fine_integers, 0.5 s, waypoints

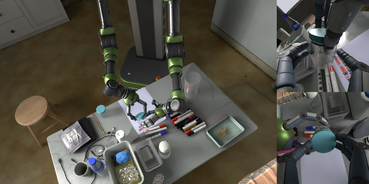R 659 153 143, 40 49 -77, 64 -75 -14, 51, tips 0 -33 145, 12 36 146, -12 35 146. L 676 180 108, 59 -73 -33, -74 -33 -59, 68, tips 0 43 145, 12 -42 147, -12 -42 146. Camera 1139 417 1176, -51 -25 -82, -29 95 -12
65881,15331,14256,-25245,-8635,-8092,5146,0,-3324,14460,1151,3599,14632,-1152,3464,14631,67636,18034,10764,17451,-17448,17367,6761,0,4283,14516,1151,-4157,14671,-1152,-4219,14628

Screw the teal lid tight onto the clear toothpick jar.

65840,15318,14238,-25246,-9094,-8194,3669,0,-286,13390,1152,897,13935,-1152,864,13934,67634,18032,10766,17451,-17451,17367,6586,0,4098,14517,1151,-3976,14672,-1151,-4025,14624
